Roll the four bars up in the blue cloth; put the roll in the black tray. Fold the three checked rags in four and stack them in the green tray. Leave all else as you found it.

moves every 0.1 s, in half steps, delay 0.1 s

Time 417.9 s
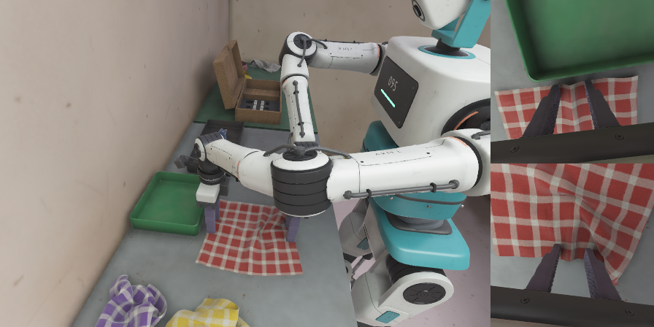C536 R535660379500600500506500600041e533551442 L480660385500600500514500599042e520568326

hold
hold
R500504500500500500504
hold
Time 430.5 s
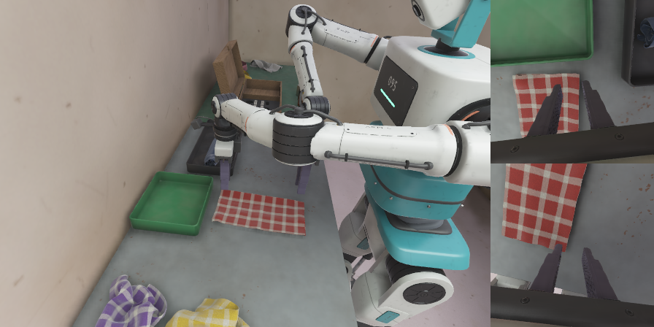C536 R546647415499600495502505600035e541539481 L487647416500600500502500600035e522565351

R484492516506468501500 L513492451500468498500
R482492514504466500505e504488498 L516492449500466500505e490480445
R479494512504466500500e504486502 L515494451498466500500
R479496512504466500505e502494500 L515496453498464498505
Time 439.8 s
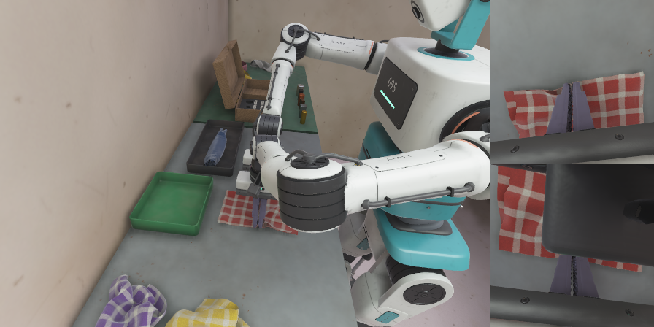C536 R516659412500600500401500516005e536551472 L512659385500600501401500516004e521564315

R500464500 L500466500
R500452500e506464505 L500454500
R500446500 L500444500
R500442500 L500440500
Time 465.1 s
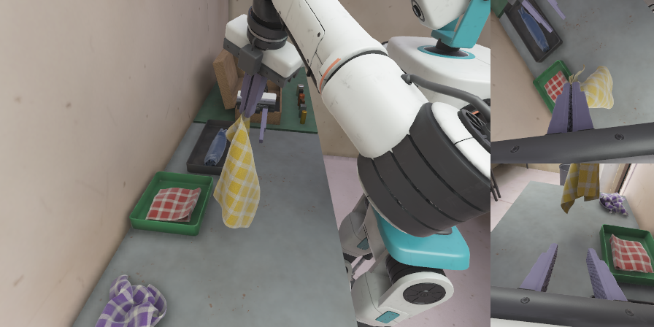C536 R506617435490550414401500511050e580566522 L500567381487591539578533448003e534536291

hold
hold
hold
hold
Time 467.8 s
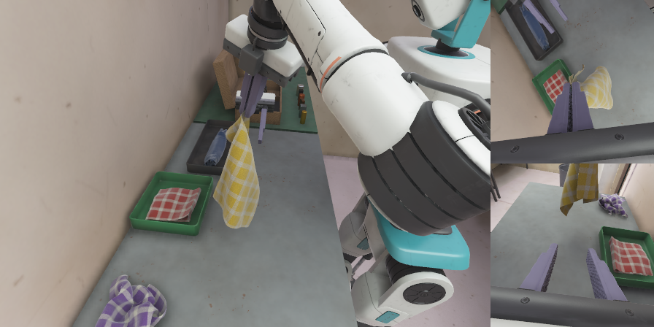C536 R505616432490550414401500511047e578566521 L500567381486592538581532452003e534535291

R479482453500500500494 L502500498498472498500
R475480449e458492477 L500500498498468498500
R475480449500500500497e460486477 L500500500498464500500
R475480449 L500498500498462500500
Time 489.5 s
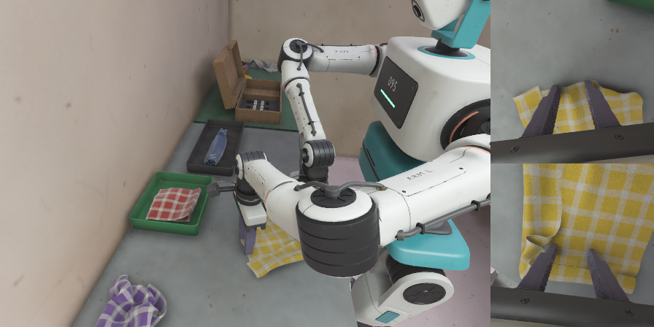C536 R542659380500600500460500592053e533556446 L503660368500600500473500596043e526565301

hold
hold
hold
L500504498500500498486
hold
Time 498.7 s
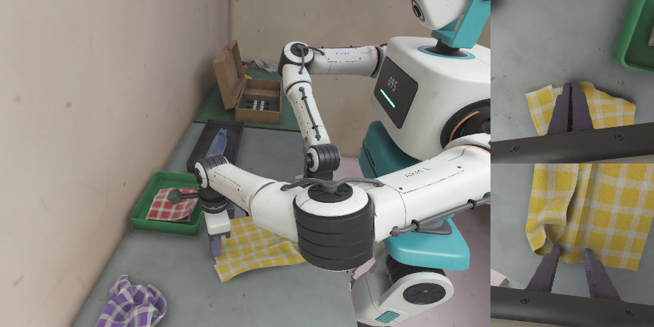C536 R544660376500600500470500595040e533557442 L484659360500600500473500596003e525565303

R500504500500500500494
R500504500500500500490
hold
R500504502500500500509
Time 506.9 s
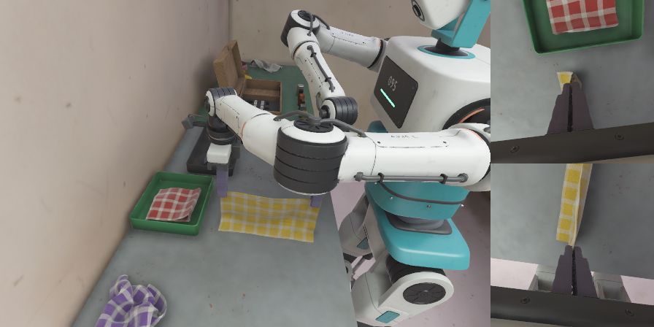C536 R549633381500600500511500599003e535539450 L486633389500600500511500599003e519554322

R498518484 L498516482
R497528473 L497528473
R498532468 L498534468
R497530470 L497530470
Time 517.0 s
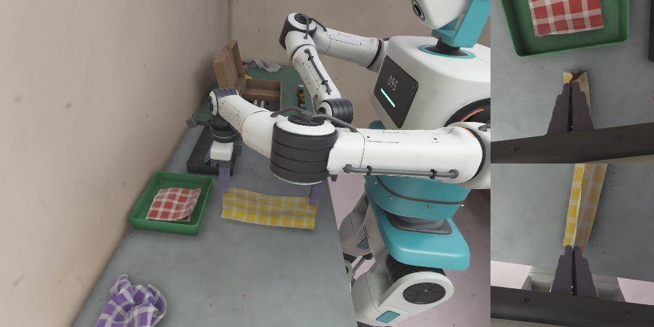C536 R549636387500600500511500599003e534542455 L487636396500600500511500599003e519556329

hold
L500500500
hold
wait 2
R499496494 L499496494
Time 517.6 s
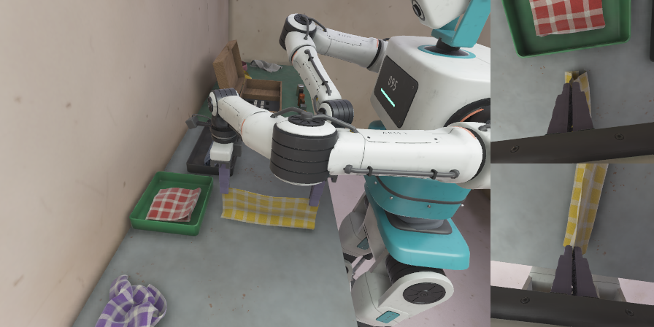C536 R549637386500600500511500599003e534542455 L487636396500600500511500599003e519556329

R499494488 L498494486
R498492480 L498492480
R497492475 L498494478
R498498478 L498498478
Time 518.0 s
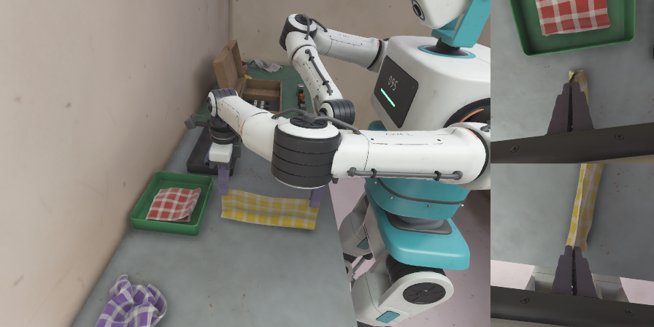C536 R549635383500600500511500599003e534542453 L487635393500600500511500599003e519555326

R498504480 L498504480
R498506484 L498506482
R497504488 L498506486
L499504492
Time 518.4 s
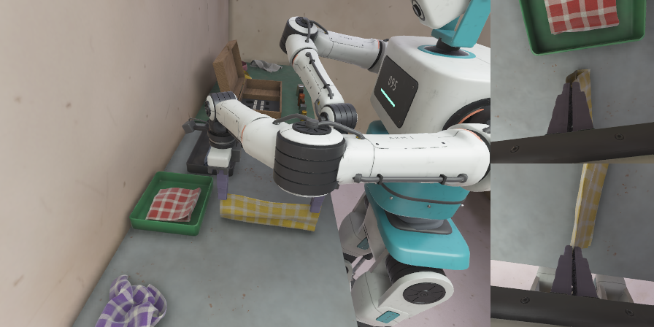C536 R548636379500600500511500599003e534543449 L486636389500600500511500599003e519555322

R500502498
hold
hold
hold
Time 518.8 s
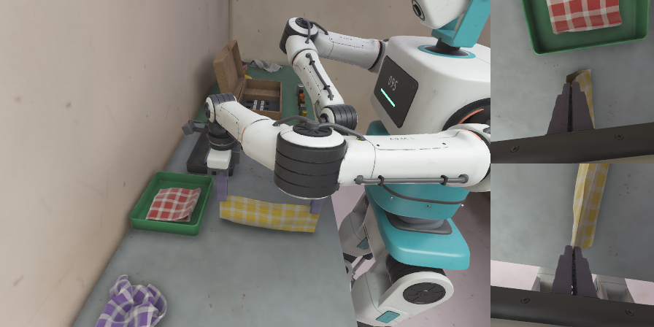C536 R548636379500600500511500599003e534543448 L486636388500600500511500599003e519556322

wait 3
R499506494 L498506496502500500500
R499514488502500500500 L499514488504500500500
R498522482 L498524482506500499500
R498528480502500500500 L496528477508500499500
R496530479502500498500 L496530477508500499500
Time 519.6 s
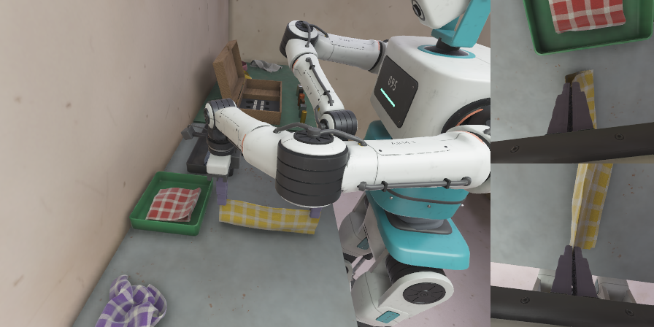C536 R548639376500600501511499599003e534545445 L486639386500600503511497599003e520557318

R496530479502500496500e501520472 L498530480510500499500
R498530480502500496500e503516472 L498530482510500499500
R498530480500500496500 L498530482510500499500e507514475
R498530482500502496500 L498530482508500499500
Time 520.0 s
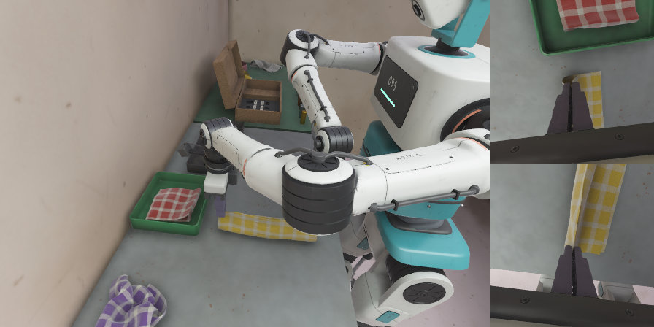C536 R548646372502600503510497599003e534549438 L486646381501600510511490599003e522562311

R498528484500502496500 L498528484510500499500
R500528486500500496500 L498528486510500499500
R497524488500500496500 L498524486508500499500
R499518490 L499518490506500499500
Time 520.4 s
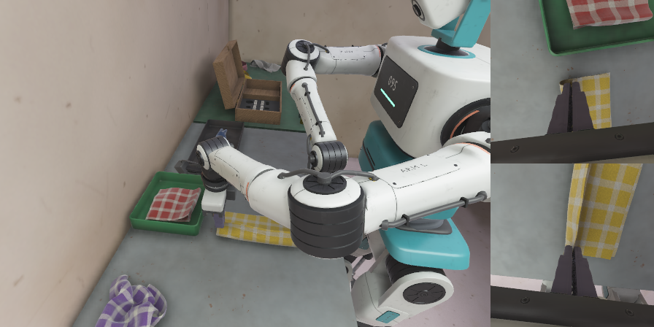C536 R547652368506600504511496599003e535555434 L485652378502599517511483598003e524565306

R501512494500500498500 L499512494506500501500
L500506496
R498502500 L500502498
R498500500
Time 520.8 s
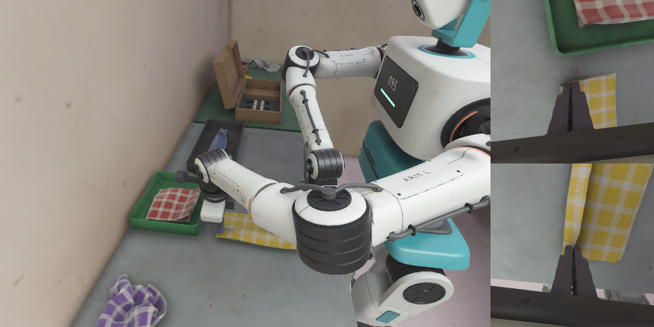C536 R547655367508600504511495599003e535558433 L485655376502598521511479597003e525567303

hold
R500500500502500500510 L500500500500500500510
R500500498502500500508e500506498 L500500498500500500508
R500498496500500500519e500514502 L500498496500500500519
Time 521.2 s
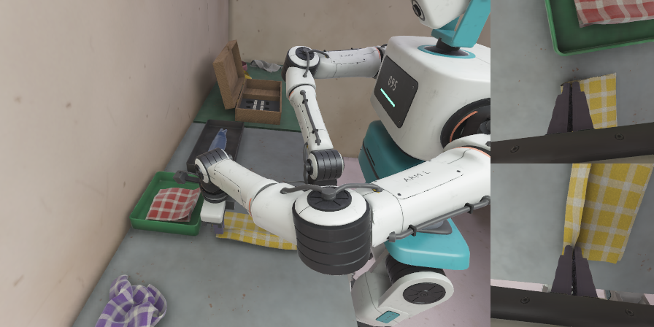C536 R547655367508600504511495599003e535558432 L485655376502598521511479597003e525567303

R499496492 L499496492
R499494490 L499494492
R500488486498500502500 L499488488494500499500
R498476482496500504500 L498476486490500501500
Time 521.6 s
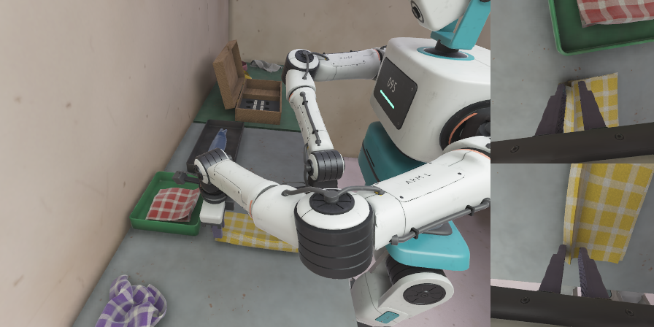C536 R547654365508600504511495599022e535559432 L485654374502598521511479597022e525567302

R498468484493500505500 L498468486486500500500
R499468488493500505505 L500466484486500500505
R498474498495498506500 L500474482488498501500
R497482510498492504505 L502484480490494501505
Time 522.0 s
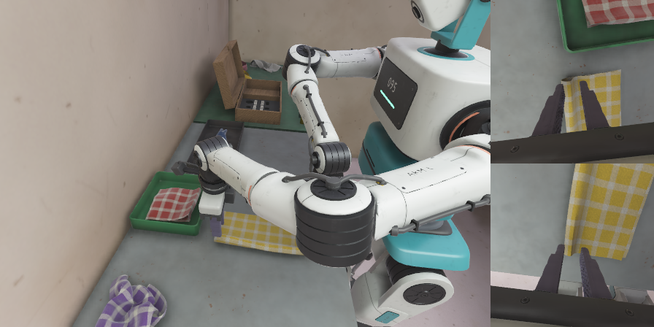C536 R546648362504600500511499599027e535556432 L484648371501599512511488599027e524563303

R496488522500486502500 L504488480492486499500
R495490530500482502504 L508490481494480499504
R494490538500476502500 L512492479494476499500
R491490543500472502505 L514490479494472499505e503482490
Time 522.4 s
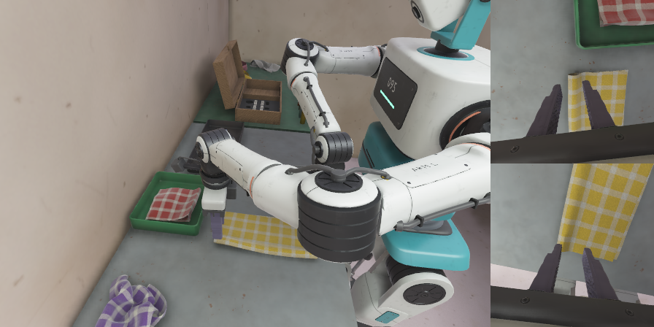C536 R546645366502600499502501600036e534553437 L485645367500600506501494600036e525560302

R489492547502468502500 L514490481494470499500
R489494549502466500505 L516494482496468500505
R487496549502466500500 L520496482496466500500
R485496545500466500504 L520494486496464500504
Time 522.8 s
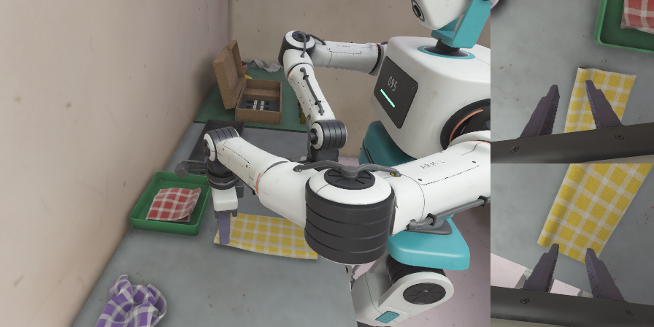C536 R543643376501600500478500598046e533551446 L489643363500600502479498598046e526557299

R486496539500466500500e502486536 L519496490498464498500
R484498532502466500500 L521500492498466498500
R481500526502466500500 L525500495498468500500
R475502521500468500500 L528502497500468500500
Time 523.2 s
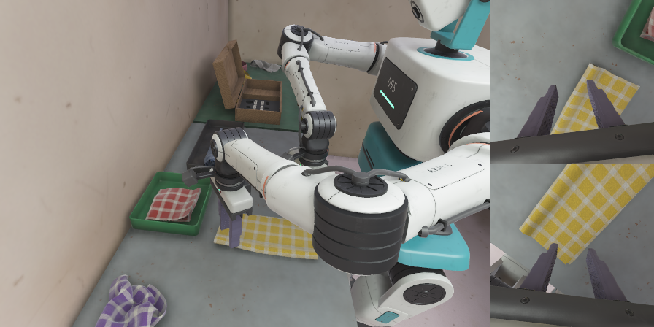C536 R540642384500600500454500589050e533548455 L493642360500600500454500589050e527557296

R472504521500466500500 L532504500500466500500
R470506521500464500500 L534506500500464500500
R470508519500464500500 L536508500500464500500
R468508517500464500500 L536508502500464498500e505496491
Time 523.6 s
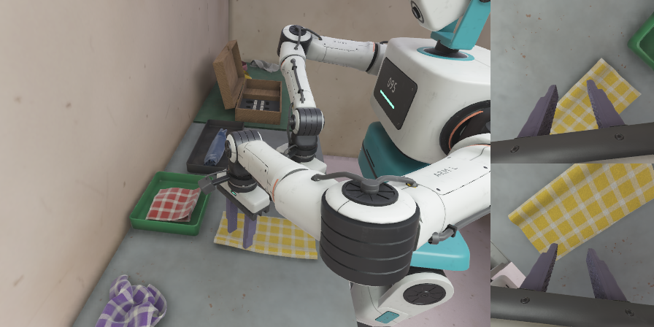C536 R534643389500600500432501574050e533550460 L500643360499600500433500574050e529557293

R470508513500466502500 L534508502500466498500
R473508509500468502500 L530506503500466500500
R475506505500468500500 L528508503500466500500
R478506502500466500500 L526508505500466500500
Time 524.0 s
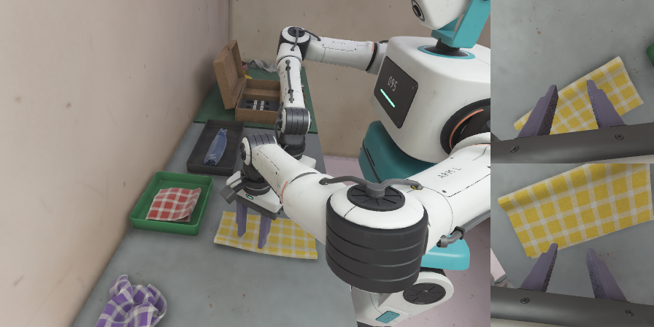C536 R528645392500600500416500554050e534551462 L507645360500600500416500554050e530557292

R478508500500466500500 L525508509500466498500
R478508500502466500500e499500492 L523506511500468498500
R482506498500468502500 L521506510500470500500
R484504498500472502500 L519506508500472500500
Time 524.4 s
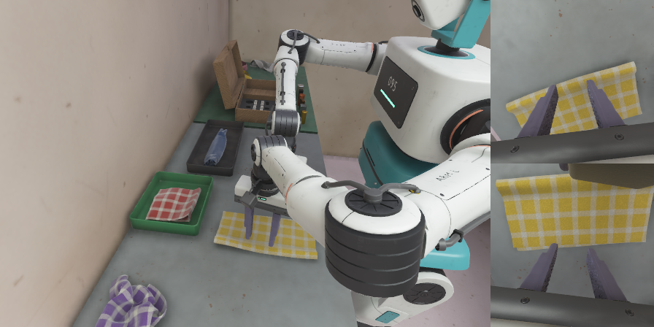C536 R523646392501600500405501531050e533553462 L512646362500600500405500531050e530558292

R488504499500480500500 L515504506500480500500
R490502499500488500500 L508502505500488500500
R496502500500494500500 L504502502500494500500
hold
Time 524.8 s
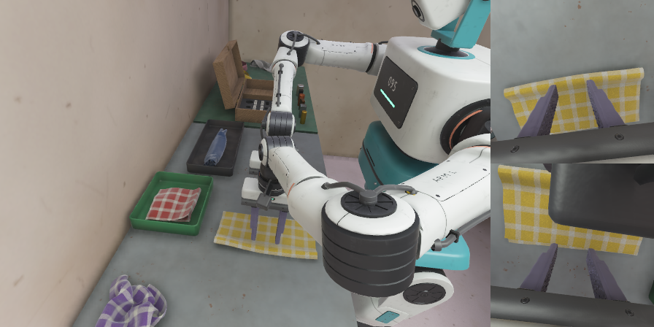C536 R520647392500600500401500515050e533553461 L516647363500600500401500515050e529559292

hold
hold
R500510498 L500510500
R500522498 L500522500
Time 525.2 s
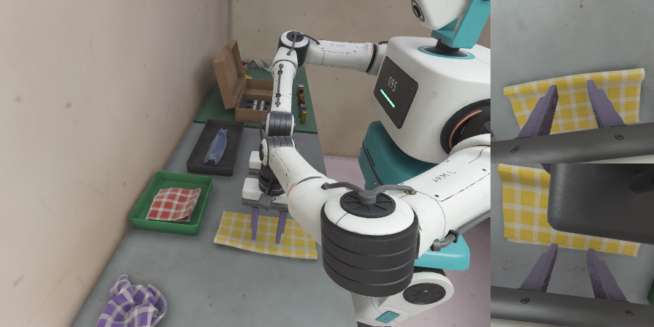C536 R520648392500600500401500514050e533554461 L516648364500600500401500515050e529559292

R500534496 L500534500
R500540496 L500540500
R500540498 L498540500500502500500
R498532498500502500500 L500532500e497512508
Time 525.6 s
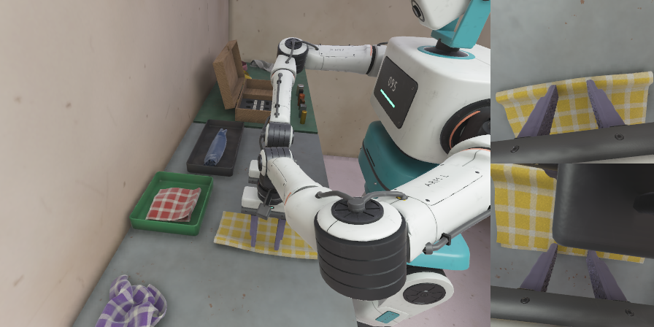C536 R520655391500600500401500515050e533558459 L516655364500600500401500515050e529563293

R500520498 L500522500e497504506
R500510500 L500514500
R500506500 L500508500
R500504500 L500504500
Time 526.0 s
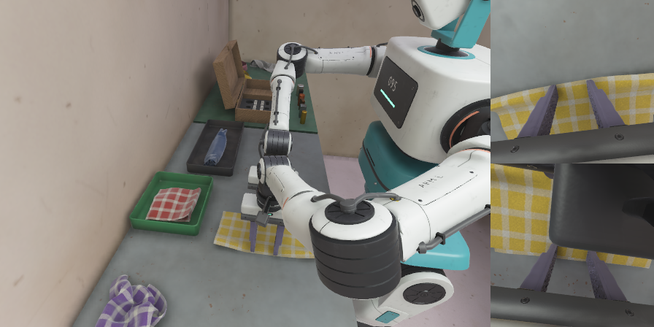C536 R520659391500600500401500515050e533561458 L516660363500600500401500515050e529565295

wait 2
R500502500500500500493 L500502500500500500493
hold
L500504500500500500493
R500502500500500500490 L500504500500500500490
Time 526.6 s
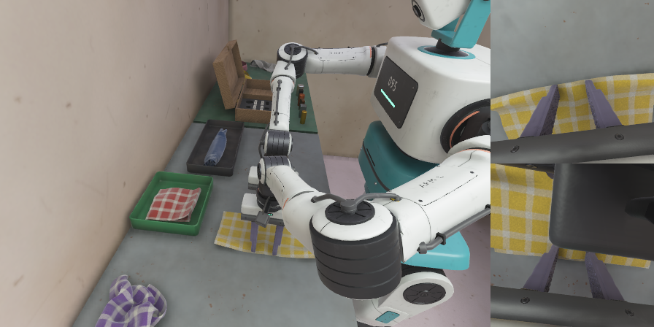C536 R520659391500600500401500515043e533561458 L516660364500600500401500515043e529565295

hold
R500502500500500500509 L500502500500500500509
hold
hold
hold
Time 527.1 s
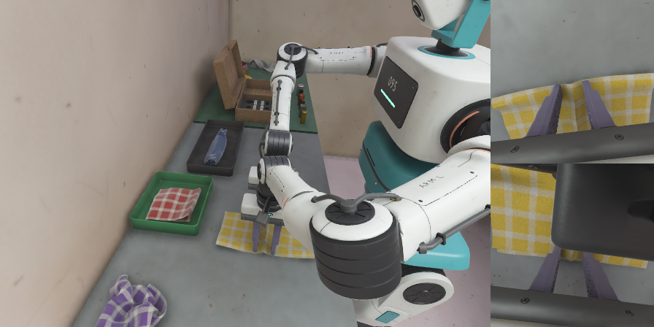C536 R520659391500600500401500515036e533561458 L516660364500600500401500515035e529565295

hold
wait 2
R500502500500500500493 L500504500500500500492
hold
hold
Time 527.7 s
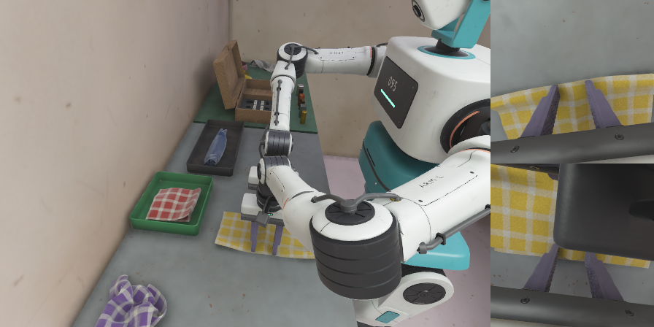C536 R520659391500600500401500515044e533561458 L516660364500600500401500515044e529565295

hold
hold
hold
R498502500500500500495 L502502500500500500495
hold
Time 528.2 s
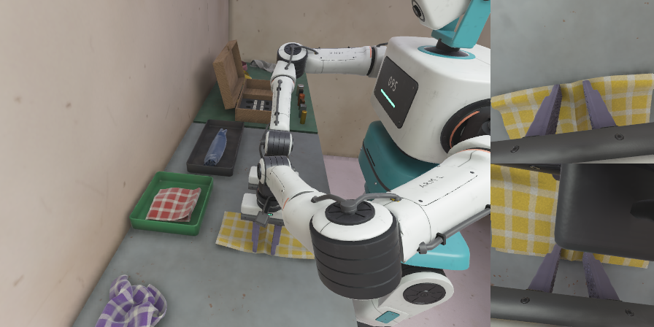C536 R520659391500600500401500515037e533561458 L516660364500600500401500515037e529565295

L500504500
hold
R500502500500500500493 L500502500500500500494
hold
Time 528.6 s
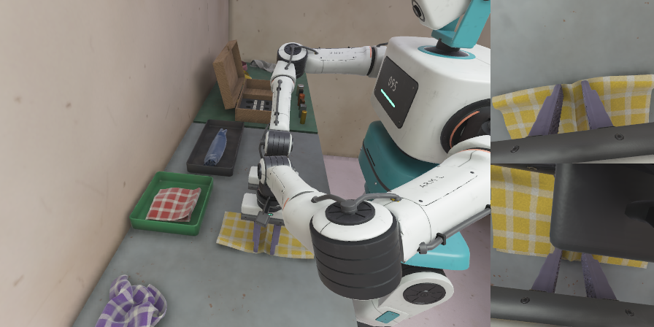C536 R520659391500600500401500515026e533561458 L516660364500600500401500515027e529565295

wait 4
L500504500500500498495
hold
L500502500500500500494
hold
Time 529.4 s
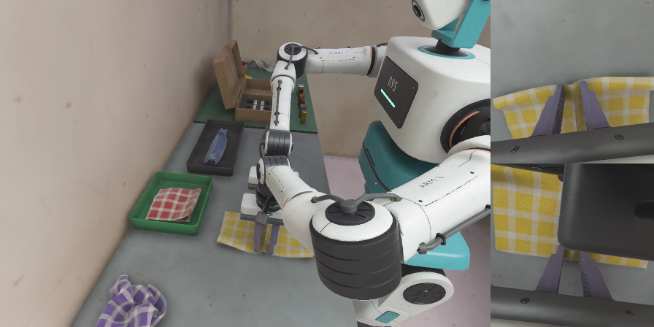C536 R520659391500600500401500515026e533561458 L516660364500600501401500515026e529565295

hold
L502502500
R498502498500500500497 L502502500498500500495
hold
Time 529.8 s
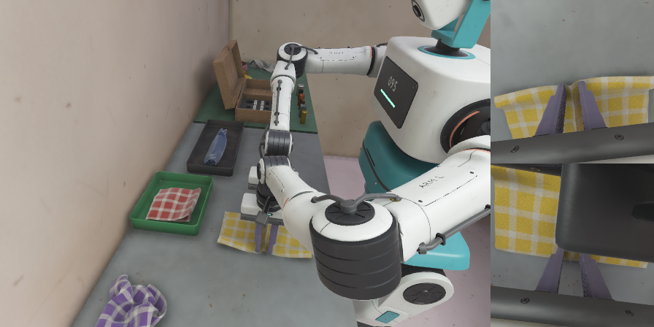C536 R520659391500600500401500515026e533561458 L516659364500600500401500515018e529565295

R500502500
hold
hold
hold
R500502500500500500497 L500502500500500500493
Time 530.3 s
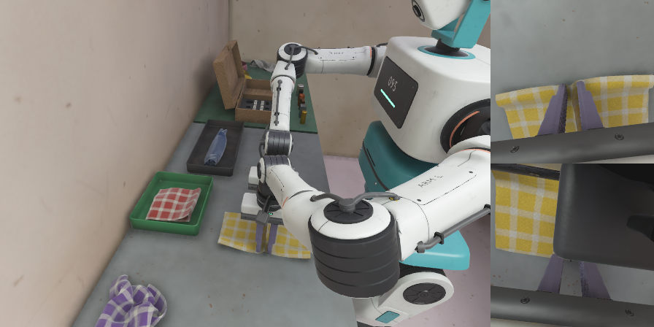C536 R520659391500600500401500515023e533561458 L516659364500600500401500515018e528565295

R500502500500500500496
hold
L502502500500500500504
L502502500500500498490
